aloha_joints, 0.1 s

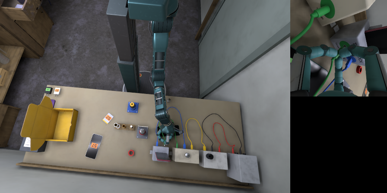R joints 81 23 80 27 -73 47, 203 -585 43, -1 -81 -58, -81 -33 48, 8, tips 0 -12 136, 9 5 136, -12 7 136. Torso joints 674. Base. Camera 55 -591 1072, -2 30 -95, 99 11 1
[1.408, 0.395, 1.405, 0.476, -1.266, 0.827, 0.05, 0.000, -0.012, 0.136, 0.009, 0.005, 0.136, -0.012, 0.007, 0.136, 0.674, 0.000, 0.000, 0.000]

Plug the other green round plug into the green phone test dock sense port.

[1.408, 0.401, 1.398, 0.473, -1.264, 0.827, 0.00, 0.000, -0.007, 0.132, 0.009, 0.004, 0.136, -0.005, 0.000, 0.129, 0.674, 0.000, 0.000, 0.000]
